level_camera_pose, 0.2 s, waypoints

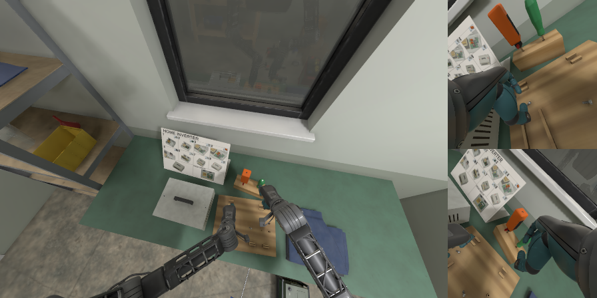R 178 713 159, 1 100 0, -15 0 99, 10, tips 18 29 106, 18 65 108, 6 44 74, -10 40 66. L 38 878 109, 1 100 0, -8 0 -100, 14, tips 17 -26 107, 17 -68 108, 6 -44 74, -10 -40 66. Base. Head 11 59. Camera 946, 0 86 52, 100 0 0
R544678290501600500485500599010t500500500i500500500m500500500r500500500 L510719277501600500492500400014t500500500i500500500m500500500r500500500 B500500500 E500500

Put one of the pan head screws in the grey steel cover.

L510722277501600500498500400015
